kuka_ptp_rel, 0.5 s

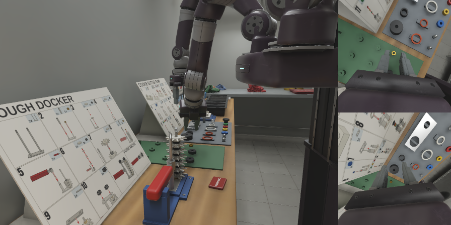R joints 28 36 23 108 -1 13 -153, 366 -351 167, 1 -1 -100, -80 -60 0, 41. L joints -46 25 77 63 126 21 23, 305 -155 96, 10 -52 -85, -98 -19 0, 30. Torso joints 881. Base. Camera 246 719 326, 16 -97 -19, -99 -16 -2

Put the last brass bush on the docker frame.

R: PTP_REL {A1 -0.02, A2 -0.05, A3 0.02, A4 0.06, A5 -0.01, A6 -0.04, A7 0.03}
L: PTP_REL {A1 -2.03, A2 9.18, A3 -1.42, A4 -8.05, A5 1.87, A6 -0.47, A7 -0.16}
